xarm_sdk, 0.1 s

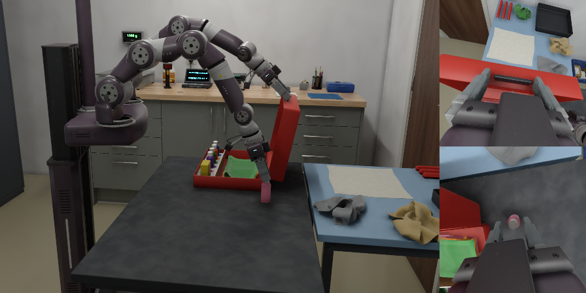R 565 -286 99, 36 -6 -93, -18 -98 0, 46. L 688 -39 335, 70 -16 -70, -23 -97 0, 94. Base. Camera 265 -1611 586, 10 96 -28, 99 -10 1
right.set_servo_cartesian([564.5, -286.0, 99.3, -179.8, -21.5, -10.6])
right.set_gripper_position(416)
left.set_servo_cartesian([688.0, -38.8, 334.7, -179.7, -45.6, -13.3])
left.set_gripper_position(850)
base.move(0.0, 0.0, 0.0)

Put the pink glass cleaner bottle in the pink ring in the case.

right.set_servo_cartesian([567.6, -286.4, 87.6, -179.8, -21.4, -11.2])
left.set_servo_cartesian([688.1, -38.8, 334.5, -179.7, -45.6, -13.3])
